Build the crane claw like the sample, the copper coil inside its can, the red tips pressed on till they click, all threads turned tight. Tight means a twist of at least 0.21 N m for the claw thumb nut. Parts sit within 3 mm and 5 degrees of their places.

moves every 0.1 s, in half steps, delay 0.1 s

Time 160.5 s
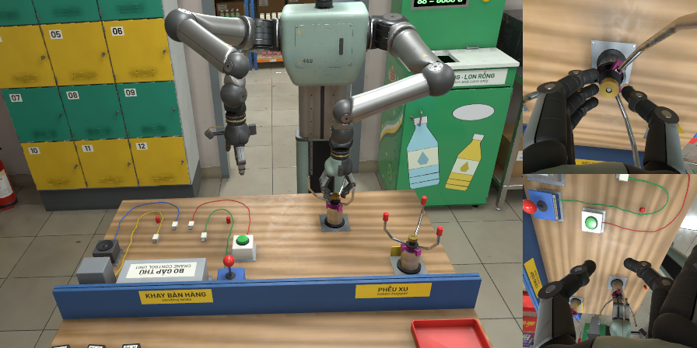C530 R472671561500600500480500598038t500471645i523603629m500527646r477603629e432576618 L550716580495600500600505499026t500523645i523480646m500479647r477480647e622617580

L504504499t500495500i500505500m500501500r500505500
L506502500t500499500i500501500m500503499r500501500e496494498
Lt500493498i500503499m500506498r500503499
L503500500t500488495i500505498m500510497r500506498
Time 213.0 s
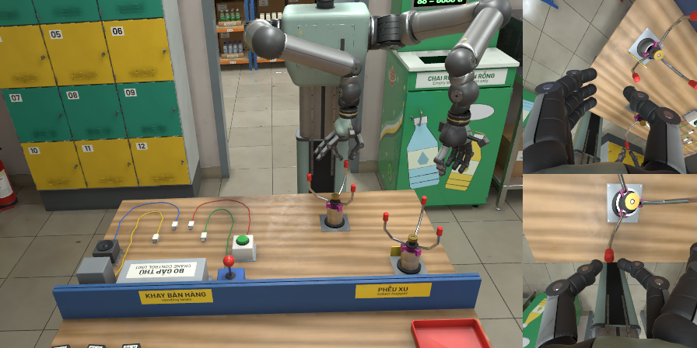C530 R561689600498600494400497493025t500478645i523601630m500521646r477602630e498585592 L627673543500600501416500446036t500528645i523474647m500474646r477474646e664576603

R482446498500502500500t500497500m500503500e477446510
R458452484500516500500t500492500m500507500e461440514
R432466473501532501500t500490500m500510500e436462510
R411478462501540501500e415484508
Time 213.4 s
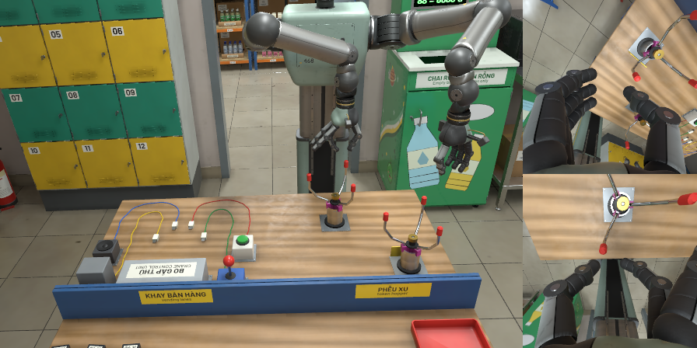C530 R555679598497600494400497502032t500474645i523603629m500524647r477602629e489574594 L627673543500600500416500446036t500528645i523474647m500474646r477474646e664576603

R399484455500540500500e403492513
R394488456500536500500
R394488456500534500500
R397488456500532500500
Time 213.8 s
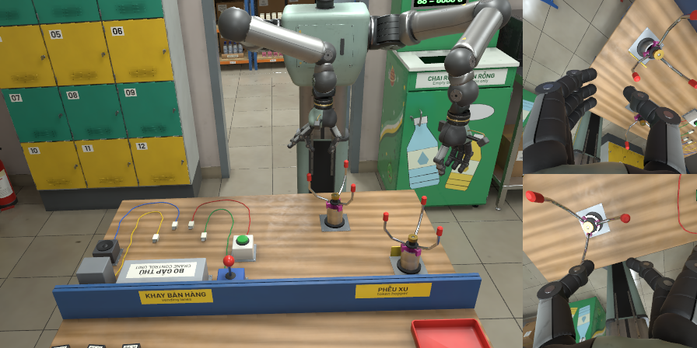C530 R535676590496600496404498528044t500469645i523603629m500530647r477602629e472573597 L627673543500600501416500446036t500528645i523474647m500474646r477474646e664577603

R396490455500530500500
R396492455500530500500
R396492455500530500500
R393490455500530500500e435500538
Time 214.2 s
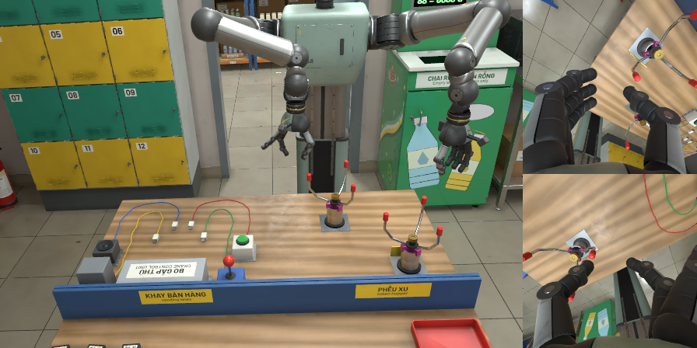C530 R513674579496600497413498550045t500468645i523603629m500530647r477602629e452574604 L627673543500600500416500446036t500528645i523474647m500474646r477474646e664577603

R393490455501532499500e445500537
R396490455500534497500
R397490456500536497500
R411492462500534497500
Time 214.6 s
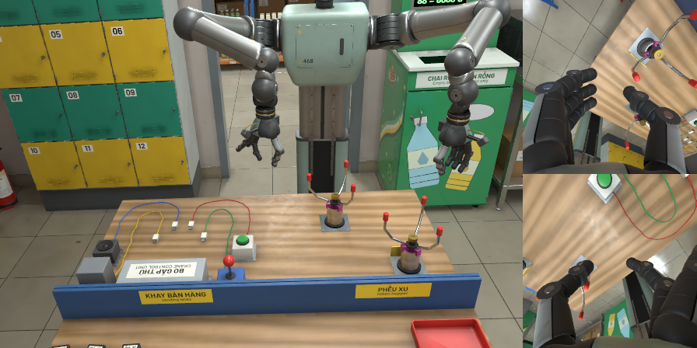C530 R487671568498600499430499572045t500468645i523603629m500530647r477602629e435575615 L627673543500600501416500446036t500528645i523474647m500474646r477474646e664576603

R429496470500532497500
R451498480501522499500
R469500487500510500500
R485500495
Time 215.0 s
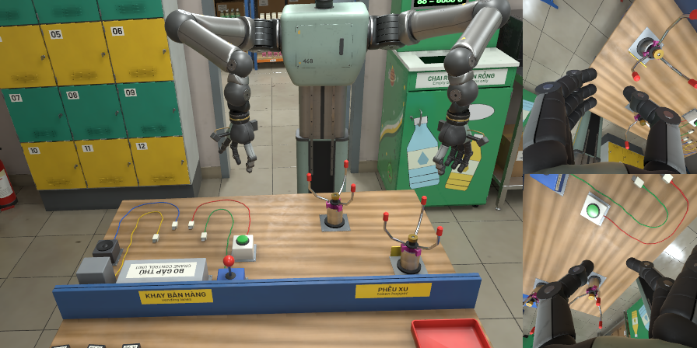C530 R473671562500600500446500584045t500468645i523603629m500530647r477602629e431577618 L626673543500600500416500446036t500528645i523474647m500474646r477474646e664576603

hold
hold
hold
hold
hold
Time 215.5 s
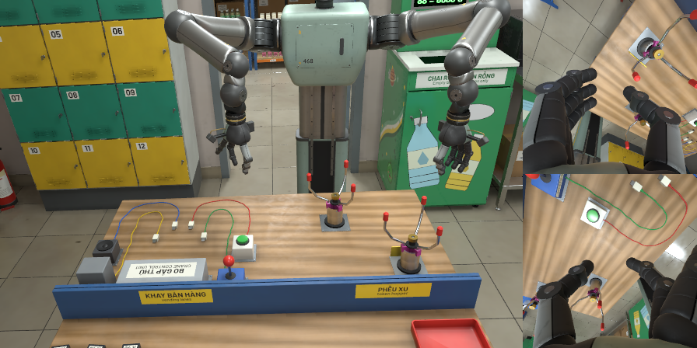C530 R472671561500600500446500584045t500468645i523603629m500530647r477602629e431577618 L627673543500600500416500446036t500528645i523474647m500474646r477474646e664576603

R501500501
hold
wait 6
R500498503500502500500
hold
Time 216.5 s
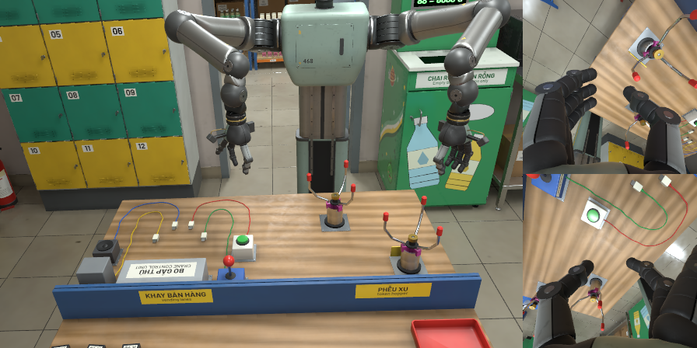C530 R472671561500600500447500585045t500468645i523603629m500530647r477602629e431577618 L627673543500600501416500446036t500528645i523474647m500474646r477474646e664576603

hold
hold
hold
hold
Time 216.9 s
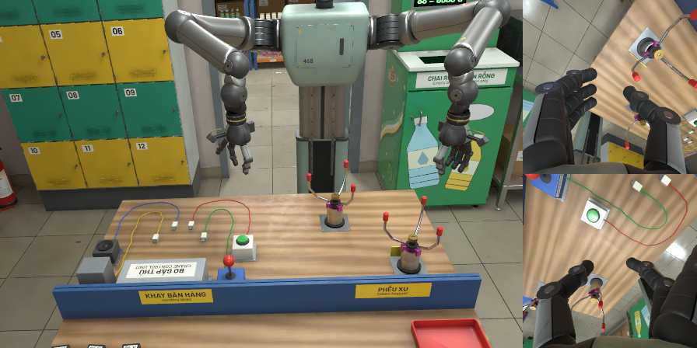C530 R472671561500600500447500585045t500468645i523603629m500530647r477602629e431577618 L627673543500600501416500446036t500528645i523474647m500474646r477474646e664576603

hold
hold
hold
hold
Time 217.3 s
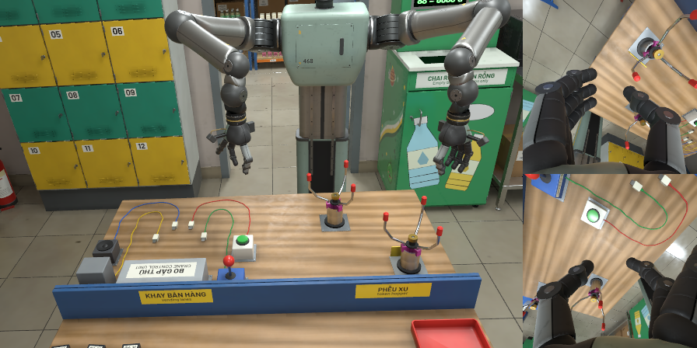C530 R472671561500600500447500585045t500468645i523603629m500530647r477602629e431577618 L627673543500600501416500446036t500528645i523474647m500474646r477474646e664576603

done
